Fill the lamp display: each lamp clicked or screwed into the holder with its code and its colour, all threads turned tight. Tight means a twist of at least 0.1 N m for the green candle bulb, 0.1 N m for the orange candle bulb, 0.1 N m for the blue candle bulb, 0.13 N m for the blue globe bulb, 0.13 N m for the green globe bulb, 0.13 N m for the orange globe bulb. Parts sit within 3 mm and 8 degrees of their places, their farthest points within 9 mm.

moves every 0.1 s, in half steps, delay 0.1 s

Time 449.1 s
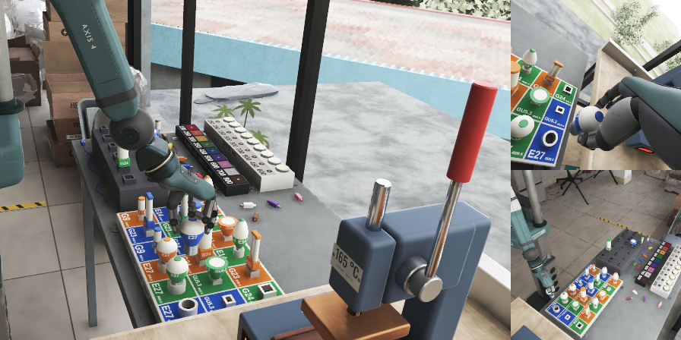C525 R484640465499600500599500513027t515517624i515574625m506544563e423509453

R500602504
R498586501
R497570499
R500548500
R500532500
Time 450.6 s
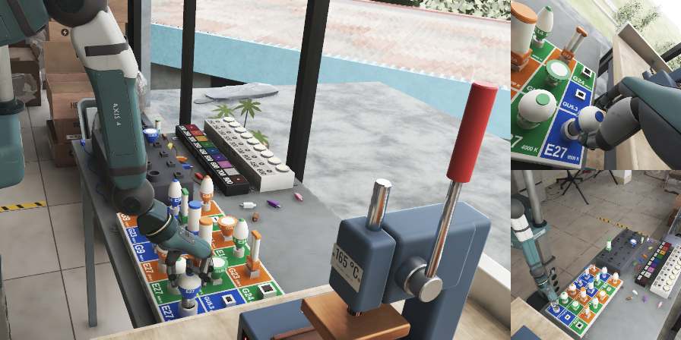C525 R484668466499600500599501514027t515517624i515574625m506544563e436530455

R500510500
R500512500
R498512501
R500500500
hold
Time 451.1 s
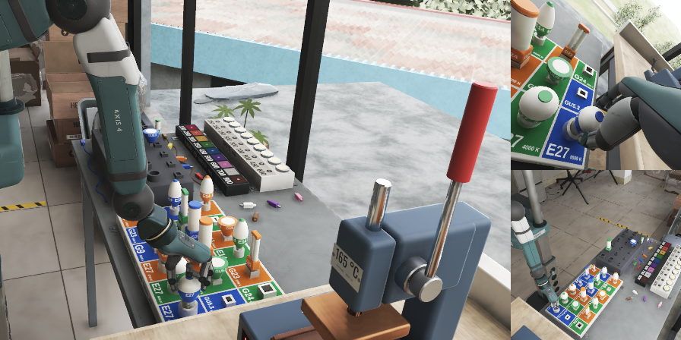C525 R484670466500600500599500514027t515517624i515574625m506544563e437532456

hold
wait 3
Ri502485497
Rt500504499i500497499m500500502
Rt500495500i500505500
Rt496496500i503504500m500500503
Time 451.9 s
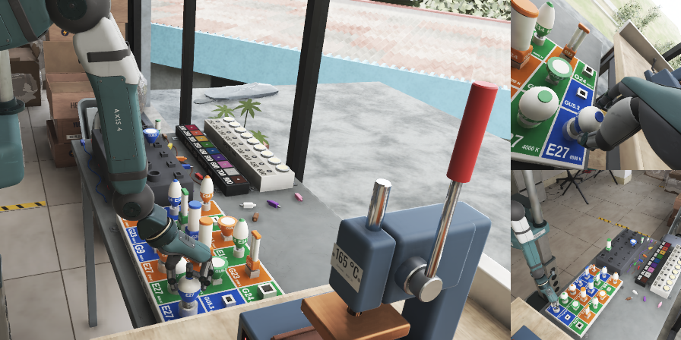C525 R484670466500600500599500514030t515515624i515575625m506544564e437532456

Rt489499500i510501500m500500503
Rt483504500i516496500
Rt483507500i517493500m500500502
Rt490508500i510492500
Rt501512500i501489499
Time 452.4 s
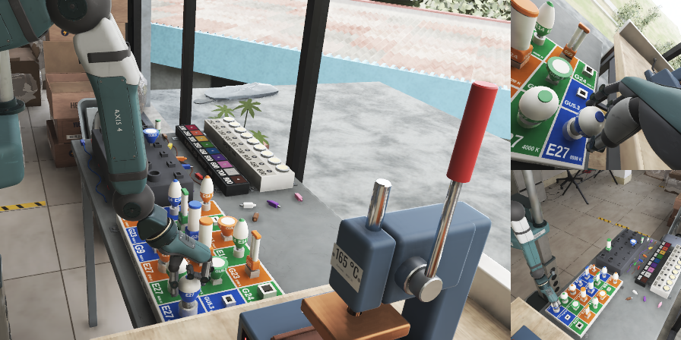C525 R484670466500600500599500514024t494518625i535571625m506544568e437532456

Rt509516500i493485497m500500501
Rt510516499i491485496
Rt513511500i492487497
Rt513510500i492488497m500500501
Rt514510499i491488496
